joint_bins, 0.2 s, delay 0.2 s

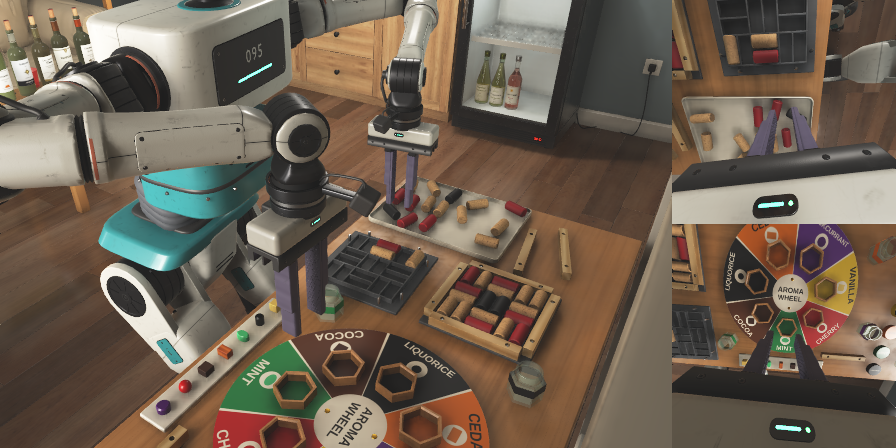R joints 120 64 -116 116 -78 86 -122, 400 -300 167, 0 0 -100, -17 -99 0, 40. L joints 100 50 -112 128 -94 74 -12, 348 187 66, 1 0 -100, -100 -2 -1, 28. Torso joints 292. Base. Camera 688 -773 668, -38 75 -55, 89 45 -1

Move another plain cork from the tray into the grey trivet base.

128 128 128 128 128 128 128 79 129 165 125 130 122 132 102 56 128 128 128 128
